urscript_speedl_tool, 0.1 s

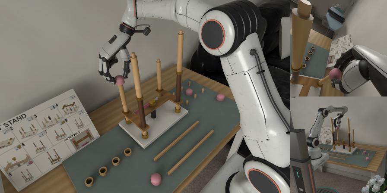R -158 437 664, 1 100 -1, -91 1 -42, 36, tips 22 38 176, 34 95 178, 9 94 177, -15 61 79, -31 59 72. Base. Camera 781, -6 65 76, 100 9 0

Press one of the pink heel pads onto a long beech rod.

speedl(in_tool([0.000, 0.001, 0.020, 0.00, 0.00, 0.00]), a=5)
rq_move(217)
set_thumb([0.009, 0.074, -0.030])
set_index([-0.008, -0.041, -0.015])
set_middle([-0.004, -0.036, -0.012])
set_ring([0.000, 0.000, 0.000])
set_little([0.000, 0.000, 0.000])
set_base([0.000, 0.000, 0.00])
